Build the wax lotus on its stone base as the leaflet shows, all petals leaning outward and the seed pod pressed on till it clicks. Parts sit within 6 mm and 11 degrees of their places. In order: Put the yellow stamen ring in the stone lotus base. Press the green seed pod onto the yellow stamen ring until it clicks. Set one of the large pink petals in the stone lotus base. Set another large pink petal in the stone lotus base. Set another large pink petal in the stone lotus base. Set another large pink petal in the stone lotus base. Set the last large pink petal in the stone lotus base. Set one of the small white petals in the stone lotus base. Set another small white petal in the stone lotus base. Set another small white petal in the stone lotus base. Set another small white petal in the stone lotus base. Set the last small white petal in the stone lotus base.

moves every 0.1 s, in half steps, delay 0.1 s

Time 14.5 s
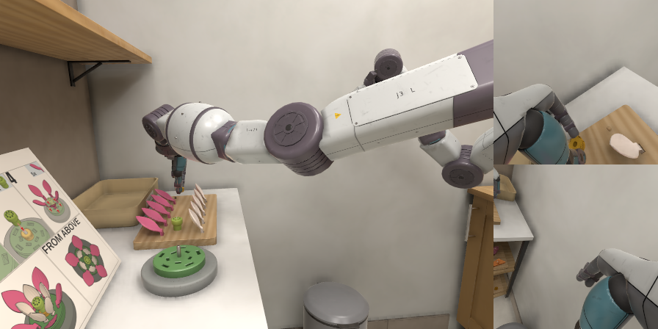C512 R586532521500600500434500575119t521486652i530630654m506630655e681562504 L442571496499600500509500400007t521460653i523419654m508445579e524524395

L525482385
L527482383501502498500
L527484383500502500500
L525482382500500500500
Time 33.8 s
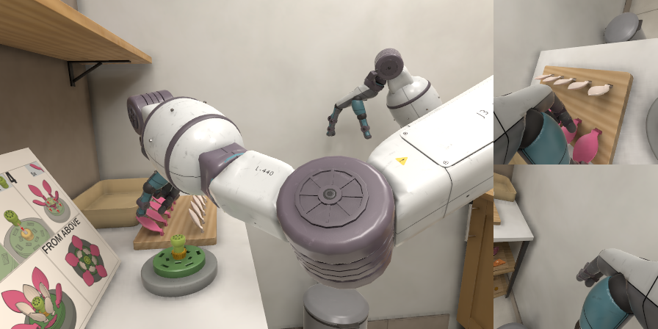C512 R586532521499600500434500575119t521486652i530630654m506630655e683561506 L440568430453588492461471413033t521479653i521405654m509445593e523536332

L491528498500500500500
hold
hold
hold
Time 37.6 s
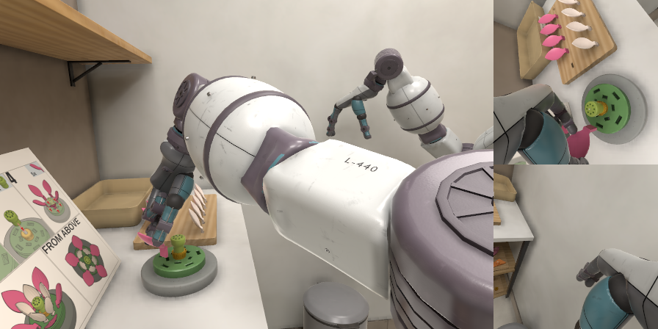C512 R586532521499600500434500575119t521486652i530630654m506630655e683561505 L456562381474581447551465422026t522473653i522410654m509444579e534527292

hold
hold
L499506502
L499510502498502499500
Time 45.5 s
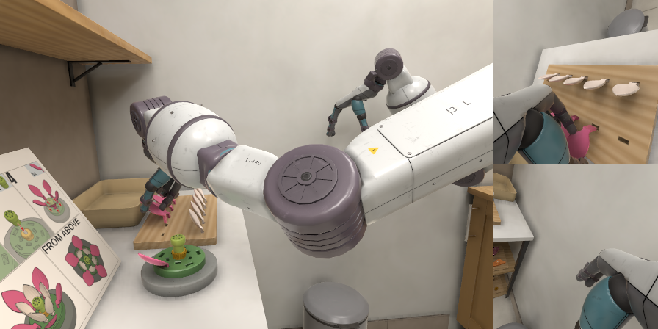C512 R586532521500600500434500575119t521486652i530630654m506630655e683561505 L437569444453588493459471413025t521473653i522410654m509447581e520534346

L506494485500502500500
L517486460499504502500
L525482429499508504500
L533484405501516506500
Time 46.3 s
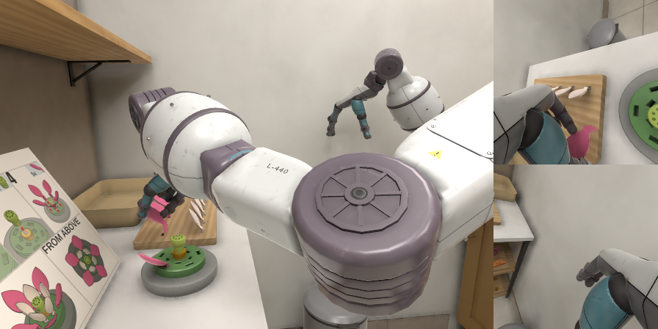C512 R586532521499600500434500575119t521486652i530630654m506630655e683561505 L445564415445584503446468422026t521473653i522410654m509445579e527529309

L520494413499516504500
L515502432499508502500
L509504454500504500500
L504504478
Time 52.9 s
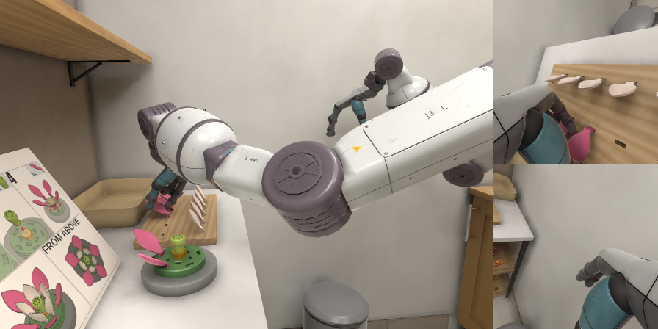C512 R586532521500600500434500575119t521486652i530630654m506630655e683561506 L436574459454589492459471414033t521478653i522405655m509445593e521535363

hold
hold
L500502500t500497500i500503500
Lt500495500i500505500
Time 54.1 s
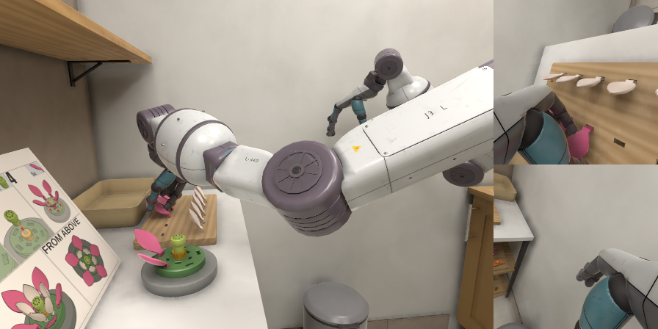C512 R586532521500600500434500575119t521486652i530630654m506630655e683561506 L435574459454588492459471414025t522474653i522409654m509446589e521535363

L498480499i501512498m500500496
L498474499m500500496
L498478499
L500488500m500500496
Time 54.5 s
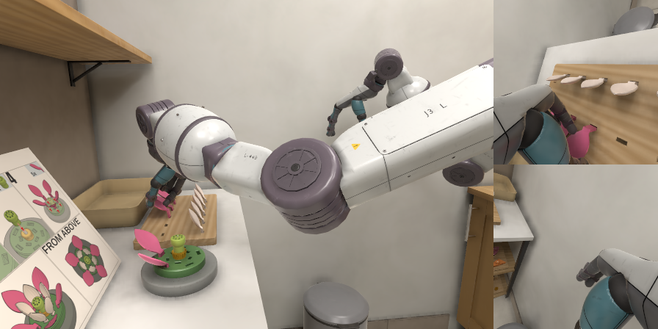C512 R586532521500600500434500575119t521486652i530630654m506630655e683561506 L435571459454588492459471414025t522473653i522410654m509446585e520534363

hold
Lm500500497
Lm500499498
L504492491500502500500
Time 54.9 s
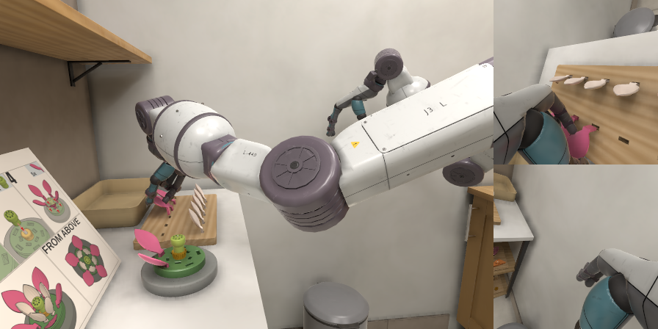C512 R586532521500600500434500575119t521486652i530630654m506630655e683561506 L435569459454588492459471414025t522473653i522410654m509446580e520533363

L515476473500508500500
L526466452502524501500
L534466431500546503500
L537476420500562503500
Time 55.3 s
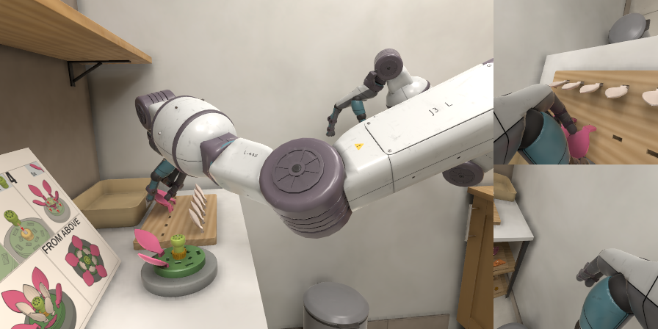C512 R586532521499600500434500575119t521486652i530630654m506630655e683561506 L439564452452588499448471420026t522474653i522410654m509445579e520533351

L534482423502570504500
L531486431503572502500
L527488436502570501500
L526488437502570501500
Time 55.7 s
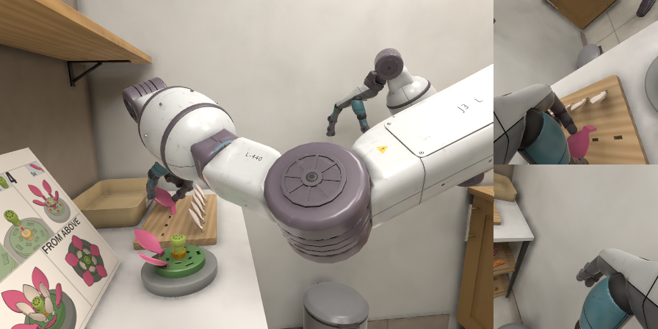C512 R586532521499600500434500575119t521486652i530630654m506630655e683561506 L447560437455586525416469455026t522474653i522410654m509445579e520531336

L527486436502570501500
L527488433503570500500
L528490431503572500500e492456454
L531496428503568500500e490436436
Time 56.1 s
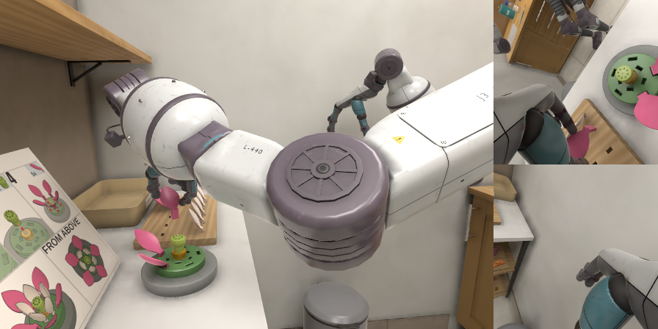C512 R586532521499600500434500575119t521486652i530630654m506630655e683561506 L453557425469584545405468496026t522474653i522410654m509445579e519528329

L533506422503558500500e497444430
L530524433501542498500
L518538461500520497500
L506538485500506497500
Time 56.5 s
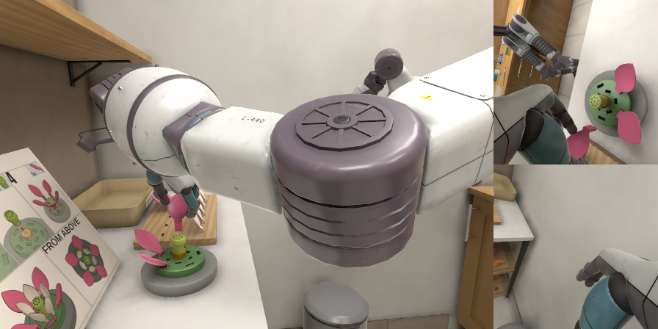C512 R586532521499600500434500575119t521486652i530630654m506630655e683561505 L460559410490583555412466535026t522474653i522410654m509445579e519518315

hold
L501504498
hold
hold
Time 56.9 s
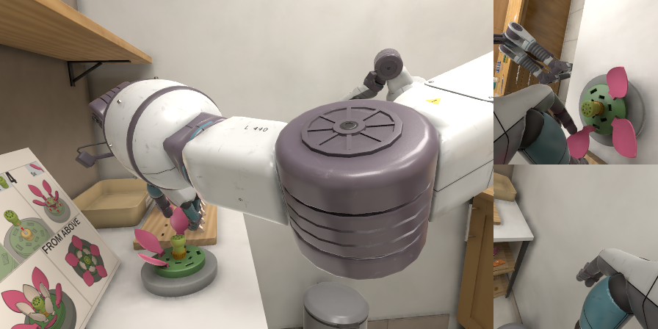C512 R586532521500600500434500575119t521486652i530630654m506630655e683561506 L461563408493583556413468537026t522474653i522410654m509445579e520519314

hold
hold
L500504500502500501500
L500508500503500502500
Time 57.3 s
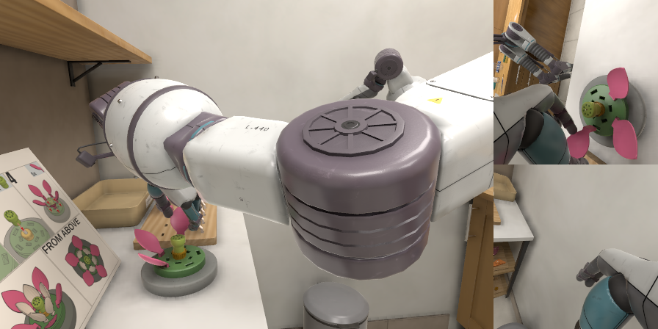C512 R586532521500600500434500575119t521486652i530630654m506630655e683561506 L461564408492583556413467537026t522474653i522410654m509445579e520519313

L500508500
L500508500
L500508500
L500506500
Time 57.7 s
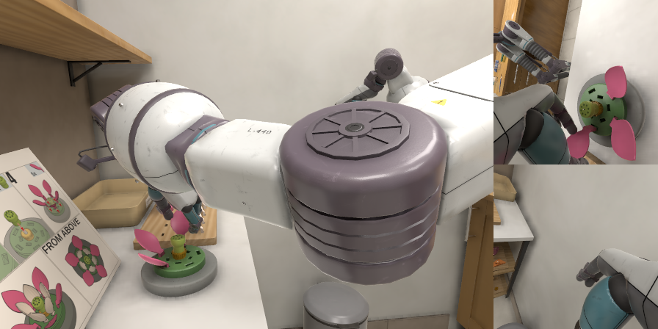C512 R586532521500600500434500575119t521486652i530630654m506630655e683561506 L461565408492582557413466536026t522474653i522410654m509445579e521520313

L501504498
L501504498
L500504500
L500506500
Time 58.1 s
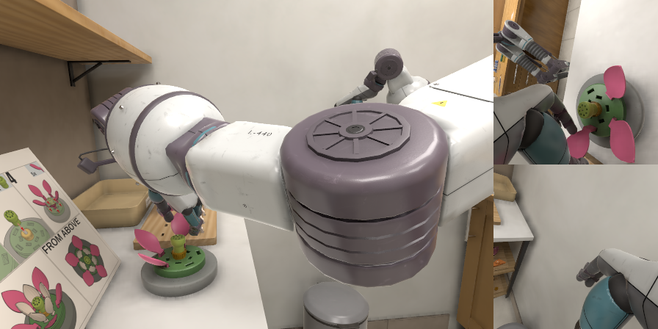C512 R586532521500600500434500575119t521486652i530630654m506630655e683561506 L461566408492582557413466536026t522474653i522410654m509445579e521520313

L500508500
L500508500
L500508500
L500508500
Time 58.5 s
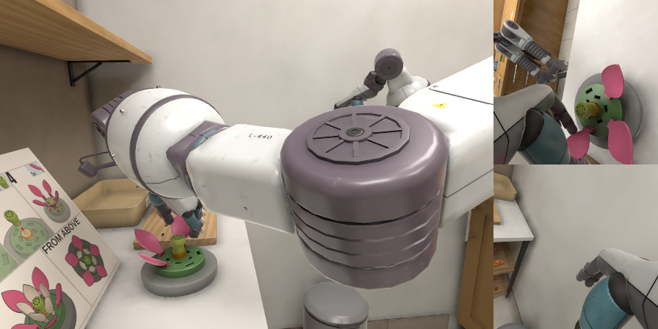C512 R586532521500600500434500575119t521486652i530630654m506630655e683561506 L461568408492582557413466537026t522474653i522410654m509445579e521520313

L500508500
L500508500
hold
L500502500
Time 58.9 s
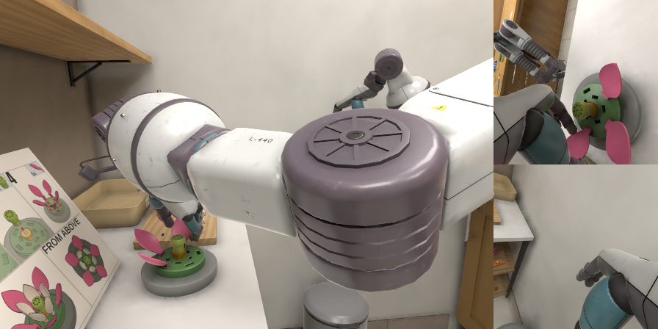C512 R586532521500600500434500575119t521486652i530630654m506630655e683561506 L461570408492582557413466537026t522474653i522410654m509445579e521521313

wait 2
Lt501494499i501506499
Lt500499500i500501500
Lt500501500i500499500
hold
Lt500501500i500499500
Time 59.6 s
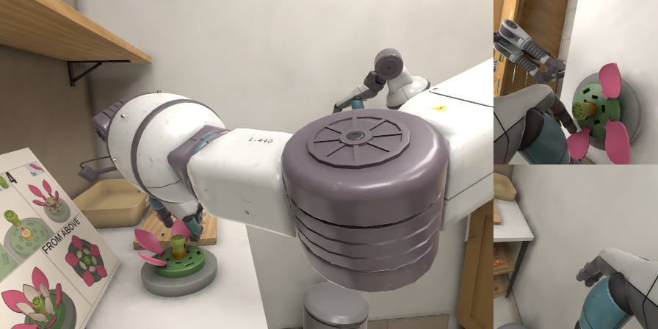C512 R586532521500600500434500575119t521486652i530630654m506630655e683561506 L461570408492582557413466537029t521476653i522408655m509445579e521521313

Lt500501500i500499500
Lt500502500i499498500
Li500498500
Lt500502500i500499500m500500501
Lm500501507
Lm500500507
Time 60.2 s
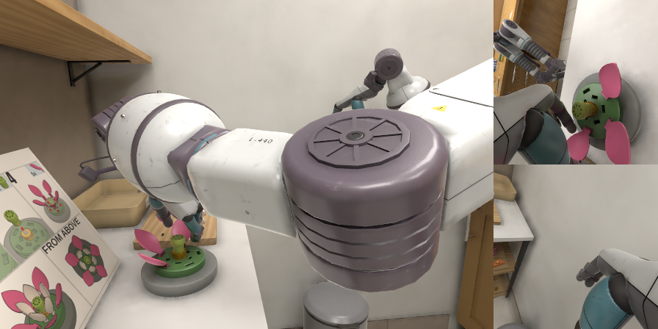C512 R586532521500600500434500575119t521486652i530630654m506630655e683561506 L461570408492582557413466537032t521478653i522406655m509445580e521521313

Li500499500m500500507
Lm499500507
hold
Lm500500504
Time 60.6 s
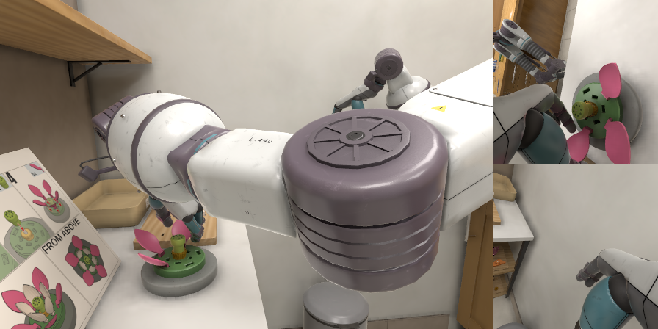C512 R586532521500600500434500575119t521486652i530630654m506630655e683561506 L461570408492582557413466537032t521478653i522405655m509446590e521521313

L499486504m500500502
L496456512
L489436532498488499500
L479438566497464498500
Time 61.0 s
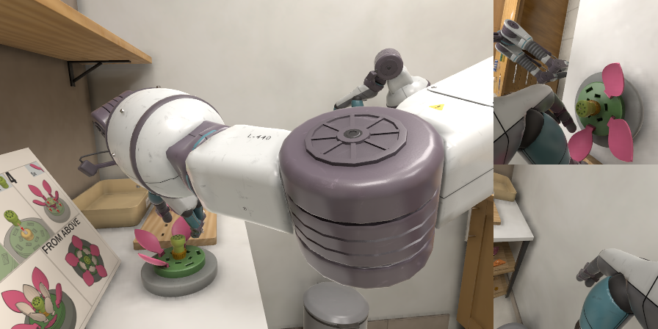C512 R586532521500600500434500575119t521486652i530630654m506630655e683561506 L461565409492582557413466536032t521478653i522405655m508446592e521520314

L471456593497444498500
L468476601497432498500
L469492596497424498500
L471498590497422498500e495512551
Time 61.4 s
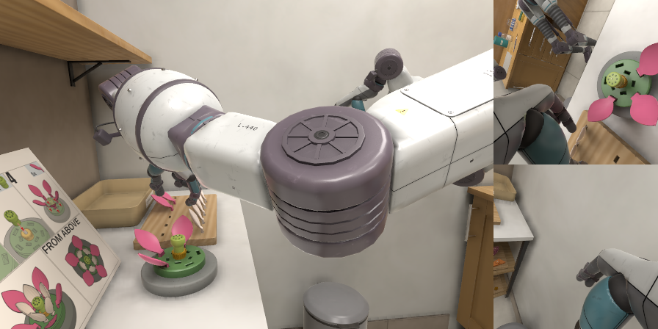C512 R586532521500600500434500575119t521486652i530630654m506630655e683561506 L454555426474584547405469503032t521478653i522405655m508446593e517522327

L473498587498422496500
L471498586500424497500
L469502589501424496500
L466502597501422496500
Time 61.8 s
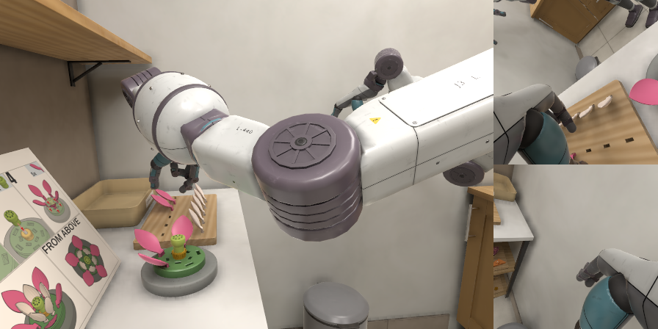C512 R586532521500600500434499575119t521486652i530630654m506630655e683561506 L447555445456587523418471451032t521478653i522405655m508446593e516524341

L464504600501426496500
L461510603501434498500
L466522589502450501500
L479536559502474501500
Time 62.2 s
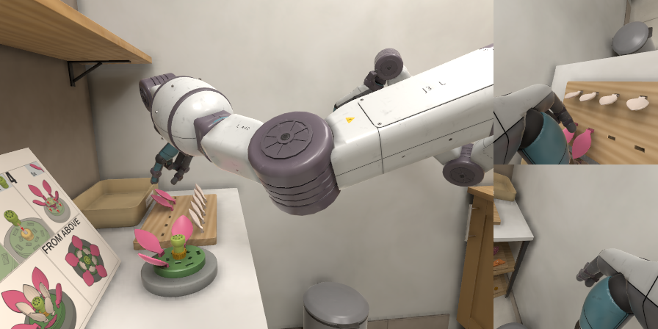C512 R586532521500600500434500575119t521486652i530630654m506630655e683561506 L439556465454589497455473415032t521478653i522405655m508446593e516524362

L487536528
hold
L498506499
hold
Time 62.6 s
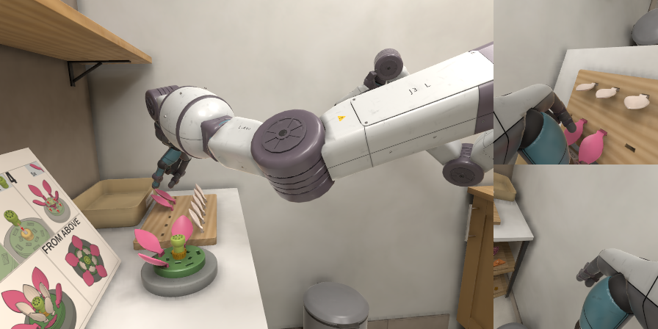C512 R586532521500600500434500575119t521486652i530630654m506630655e683561506 L436562474455589492465474410032t521478653i522405655m508446593e517524372

hold
L500502500
hold
L500502500
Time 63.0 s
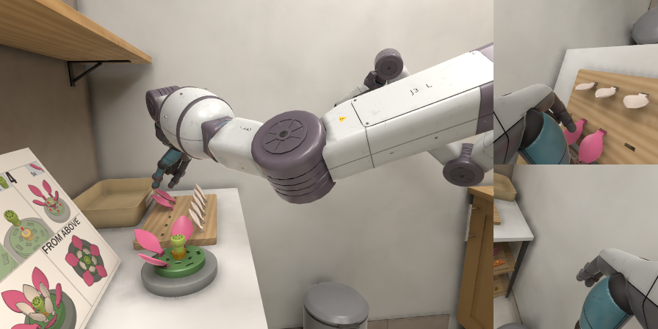C512 R586532521500600500434500575119t521486652i530630654m506630655e683561506 L436562474454589492465474410032t521478653i522405655m508446593e517524372

hold
hold
hold
L498528499499504502500
L496554499499506502500
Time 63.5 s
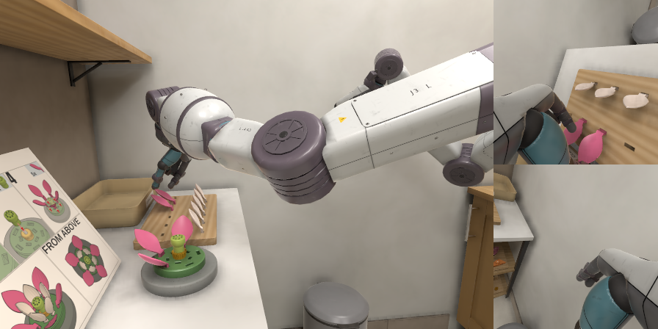C512 R586532521499600500434499575119t521486652i530630654m506630655e683561506 L436564474454588492464473411032t521478653i522405655m508446593e518525372

L491560498
L487544498500502500500
L491526498
hold
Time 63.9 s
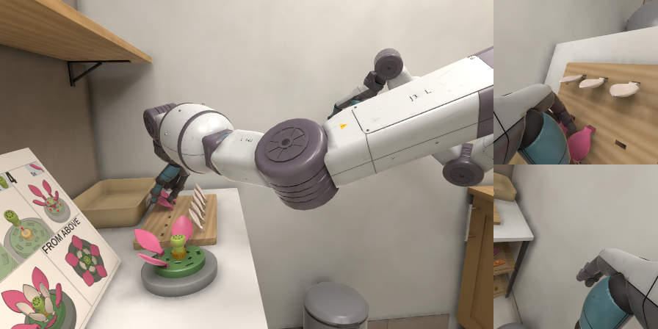C512 R586532521500600500434500575119t521486652i530630654m506630655e683561506 L434574473454588493462473412032t521478653i522405655m508446593e519528373

hold
hold
Lt500498500i500501500
Lt500495500i500505500
hold
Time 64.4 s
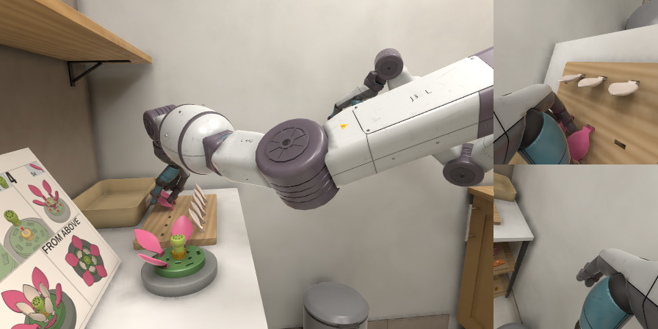C512 R586532521500600500434500575119t521486652i530630654m506630655e683561506 L434574473454588493462473412032t521478653i522405655m508446593e519528373

Lt500496500i500505500
Lt500501500i500501500
Lt501496499i501505499m500500499
Lt501491499i501509499m500500496
Lt501488498i502511498
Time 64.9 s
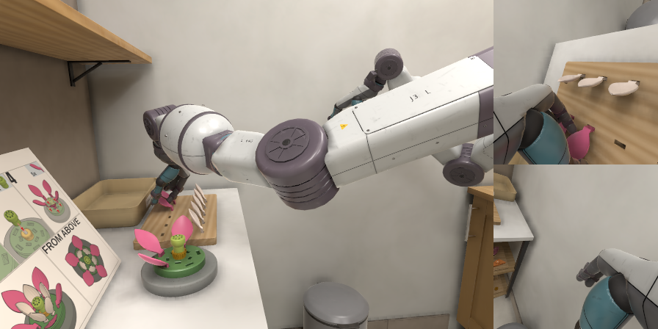C512 R586532521500600500434500575119t521486652i530630654m506630655e683561506 L434574473454588493462473412027t522475653i522409654m508446592e519528373

Li501511498m500500496
L500492500t500488498i501512498m500500496
L500484500m500500496
L497478500m500500496
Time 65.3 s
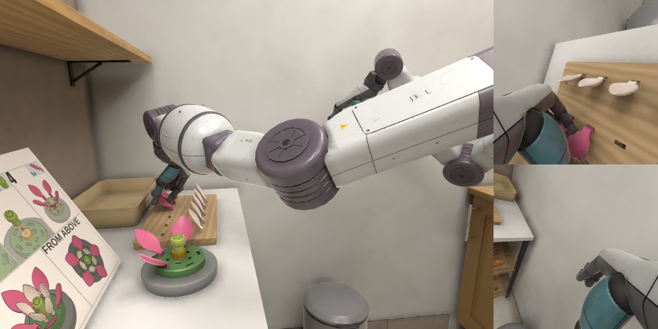C512 R586532521500600500434500575119t521486652i530630654m506630655e683561506 L434574473454588493462473412025t522473653i522410654m508446587e519528373

L498476499
L498484499t501489498m500500496
L500494500
Lm500500496
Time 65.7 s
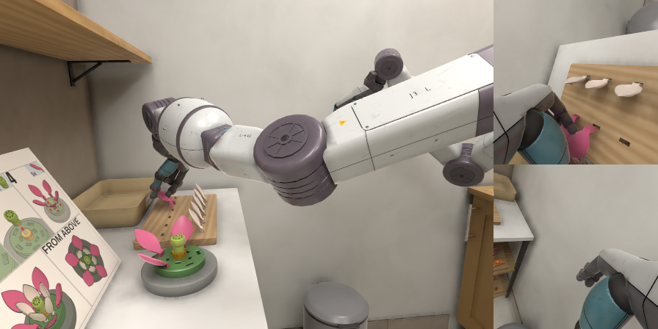C512 R586532521500600500434500575119t521486652i530630654m506630655e683561506 L434569473454588493462473412025t521473653i522410654m508446583e518526373

hold
Lm500499498
hold
L500498500
hold
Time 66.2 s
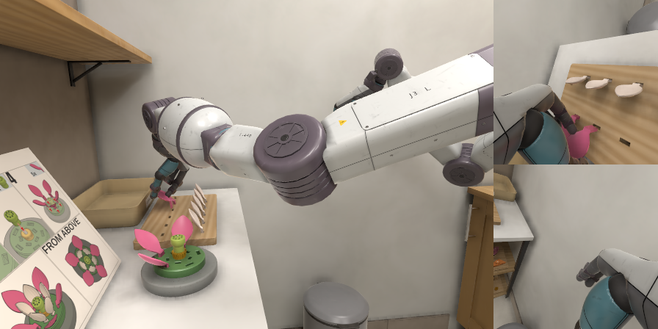C512 R586532521500600500434500575119t521486652i530630654m506630655e683561506 L434569473454588493462473412026t521473653i522410654m508445579e518526373

hold
hold
L511474486500492500500
L521452468500482500500
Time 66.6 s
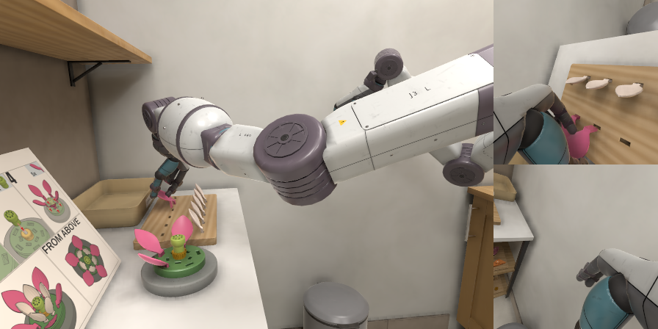C512 R586532521500600500434500575119t521486652i530630654m506630655e683561506 L434569473454588493463473411026t521473653i522410654m508445579e518526373

L530450450500458500500e493506425
L537466440499434502500
L536476442499424502500
L531484448499424502500
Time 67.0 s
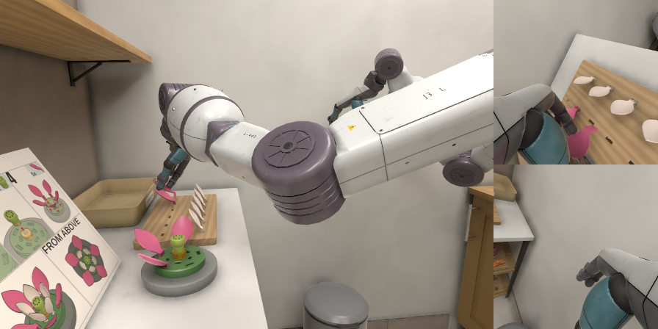C512 R586532521499600500434500575119t521486652i530630654m506630655e683561506 L442558459460588473505473404026t521473653i522410654m508445579e517528356

L527488453499424502500
L525488456499422502500
L522490457497422500500
L521490458496422499500
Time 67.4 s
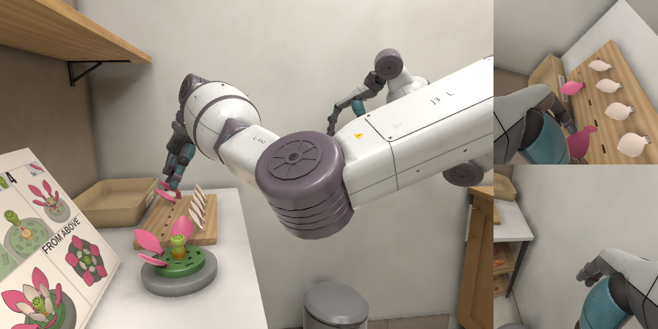C512 R586532521500600500434500575119t521486652i530630654m506630655e683561506 L448556450478587457552473419026t521473653i522410654m508445579e518530353

L521490458494422501500
L519488457494422501500
L519488457496422499500t502489498
L517490460496426499500e490476517
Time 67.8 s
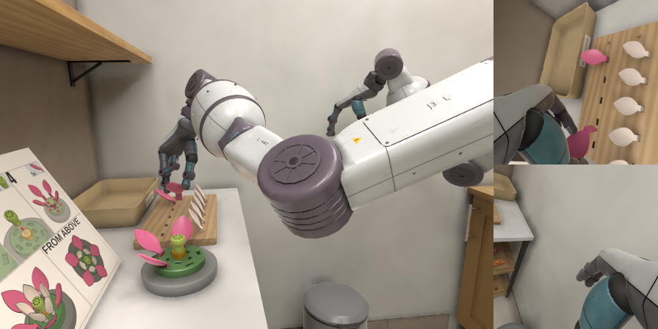C512 R586532521500600500434500575119t521486652i530630654m506630655e683561506 L453554440506587451588472462026t521473653i522410654m508445579e519532357

L515492469494440498500e466426485
L510492473494454498500e455394467
L507494473497462498500e462394467
L508494476500462497500e472406474
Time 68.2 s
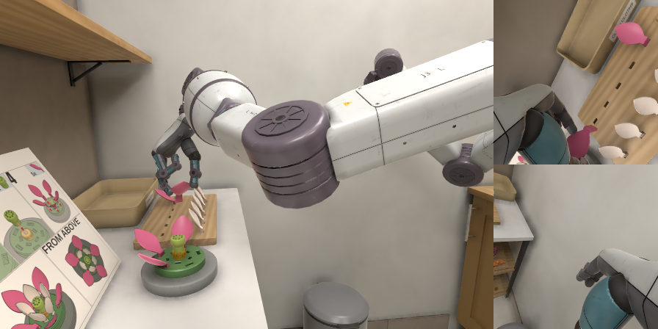C512 R586532521500600500434500575119t521486652i530630654m506630655e683561506 L458552433527585455596472505026t522473653i522410654m508445579e512514353

L510492473500456497500e475404479
L514492468500448497500e479398477
L513488462500444497500e484402481
L517488453501434496500e489408477
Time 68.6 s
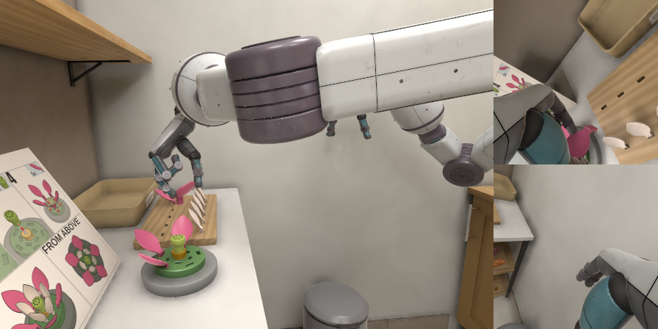C512 R586532521500600500434500575119t521486652i530630654m506630655e683561506 L461551427540585465589472535026t522473653i522410654m508445579e508499350

L522488447501426496500e494416471
L524486441501422496500e498428462
L528486439499422494500e503444452
L533492432499422494500e507454436
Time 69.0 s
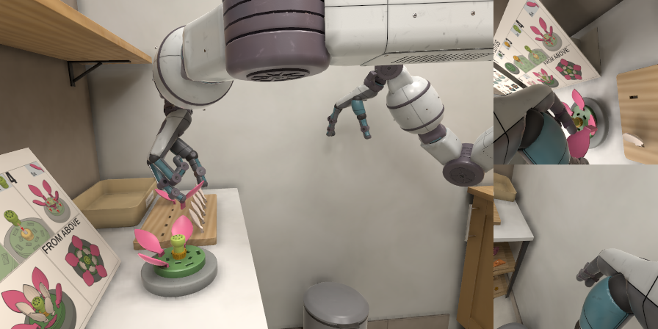C512 R586532521499600500434500575119t521486652i530630654m506630655e683561505 L467549416553584492557471577026t522473653i522410654m508445579e507481343

L535504429499424494500e512460427
L535530432501436496500e514484423
L531556441501452496500e515514429
L520568463501474496500e507522463
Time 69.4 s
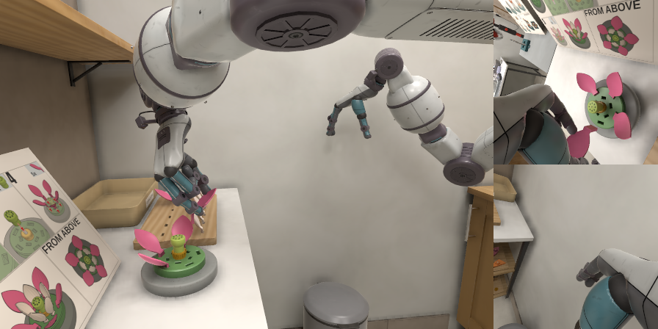C512 R587532521500600500434500575119t521486652i530630654m506630655e683561506 L475555401551583521508471595026t522473653i522410654m508445579e510475323

L507556488
L500532500
hold
hold
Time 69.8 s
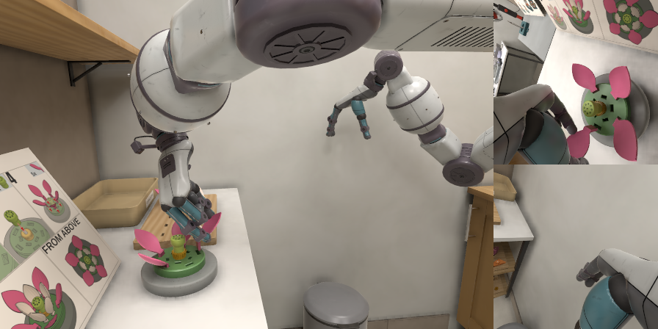C512 R586532521500600500434500575119t521486652i530630654m506630655e683561506 L476563400551583523504470595026t522473653i522410654m508445579e510478322

hold
hold
hold
L499502502
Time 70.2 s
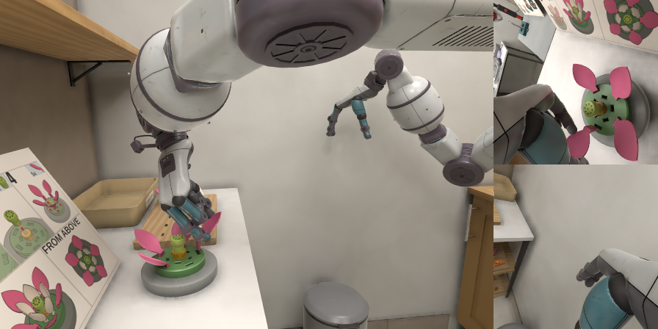C512 R586532521500600500434500575119t521486652i530630654m506630655e683561506 L476563400551583524505470595026t522473653i522410654m508445579e510477322

L497504500500502500500
L497506500503502500500
L500508500
L501506498
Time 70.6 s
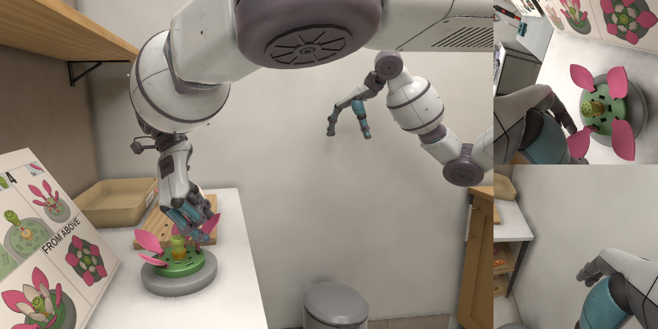C512 R586532521500600500434500575119t521486652i530630654m506630655e683561506 L476564400552582524505469595026t522473653i522410654m508445579e510478323

L500504500
L500504500
L500506500
L500506500
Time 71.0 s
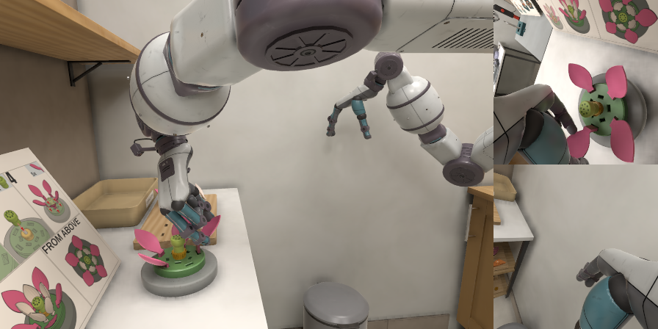C512 R586532521500600500434500575119t521486652i530630654m506630655e683561506 L476565400552582524505469595026t522473653i522410654m508445579e510478322

L500504500
L500504500
L500508500
L500510500
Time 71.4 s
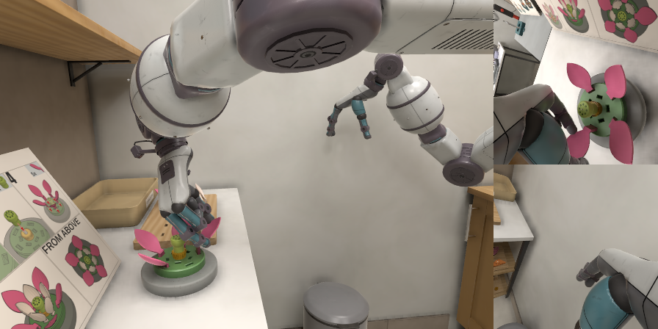C512 R586532521500600500434500575119t521486652i530630654m506630655e683561506 L476566400552582524505469595026t522473653i522410654m508445579e510479323

L500508500
L499508502
L500508500
L500506500
